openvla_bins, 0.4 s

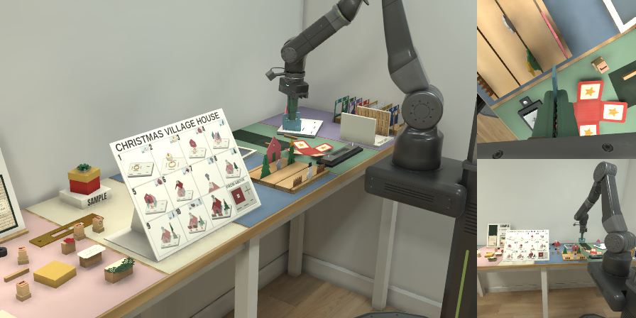R 177 -144 2024, -3 93 38, -46 -35 82, 2. Base. Camera 1580, 2 -94 -34

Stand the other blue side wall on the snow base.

139 102 199 130 152 140 0 128 128 128
